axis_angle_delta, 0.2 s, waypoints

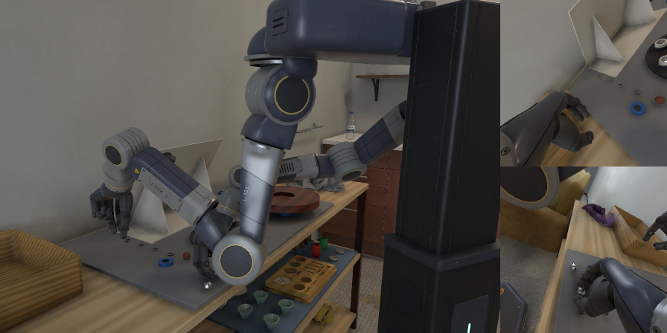R 269 276 29, -17 -5 -99, -27 96 0, 15, tips 15 31 124, 23 61 125, 6 61 125, -10 40 65, -21 39 59. L 343 481 138, 0 0 -100, -97 -26 0, 25, tips 14 -26 125, 23 -67 126, 7 -67 126, -9 -40 66, -21 -39 59. Base. Camera -508 521 455, 90 -39 -20, -39 -92 1

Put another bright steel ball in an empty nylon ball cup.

right position: 0.3 -0.1 1.8; rotation: 0.25 -0.38 -0.89 0.6; gripper: 0.0; thumb: 0.0 0.9 -0.2; index: 0.0 -0.4 -0.1; middle: 0.0 -0.5 -0.2; ring: 0.0 0.0 -0.3; little: 0.1 0.0 -0.2
left position: 0.0 0.0 0.0; thumb: 0.0 0.0 0.0; ring: 0.0 0.0 0.0; little: 0.0 0.0 0.0
base: 0.0 0.0 0.0
